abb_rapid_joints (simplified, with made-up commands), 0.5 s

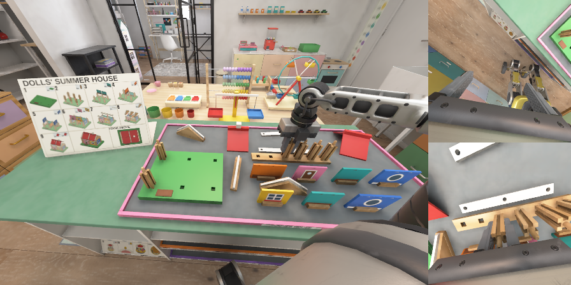R joints 78 90 -86 108 -92 82 -134, 349 -449 66, 0 0 -100, -47 -88 0, 21. L joints 20 114 17 126 -48 104 -139, 243 322 318, 0 0 -100, 0 -100 0, 110. Torso joints 364. Base. Head -25 42. Camera 116 -36 444, 67 -31 -67, -42 -91 0
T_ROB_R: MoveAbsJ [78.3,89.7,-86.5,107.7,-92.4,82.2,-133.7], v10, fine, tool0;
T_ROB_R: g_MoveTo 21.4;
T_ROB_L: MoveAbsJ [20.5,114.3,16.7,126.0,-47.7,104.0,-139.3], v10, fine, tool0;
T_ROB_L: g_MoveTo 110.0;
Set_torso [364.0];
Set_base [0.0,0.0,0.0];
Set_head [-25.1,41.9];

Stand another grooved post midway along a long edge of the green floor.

T_ROB_R: MoveAbsJ [82.4,90.3,-80.5,108.2,-89.2,91.7,-133.9], v150, fine, tool0;
T_ROB_R: g_MoveTo 0.3;
